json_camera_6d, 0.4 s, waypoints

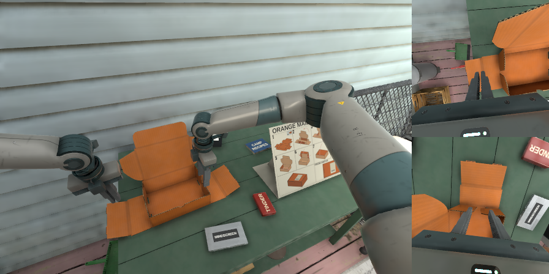R -10 168 725, -1 79 61, 37 57 -73, 49. L -317 213 617, 0 68 73, 91 -30 28, 6. Base. Camera 652, 0 -80 -60
{"right": {"position": [-0.010, 0.168, 0.725], "rotation": [0.928, -0.222, 0.299, 0.373, 0.568, -0.734], "gripper": 0.049}, "left": {"position": [-0.317, 0.213, 0.617], "rotation": [-0.409, -0.670, 0.619, 0.913, -0.300, 0.277], "gripper": 0.006}, "base": [0.000, 0.000, 0.000]}

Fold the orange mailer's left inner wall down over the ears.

{"right": {"position": [-0.009, 0.185, 0.734], "rotation": [0.926, -0.227, 0.300, 0.376, 0.555, -0.742], "gripper": 0.053}, "left": {"position": [-0.390, 0.284, 0.627], "rotation": [-0.377, -0.557, 0.740, 0.890, -0.438, 0.125], "gripper": 0.000}, "base": [0.000, 0.000, 0.000]}
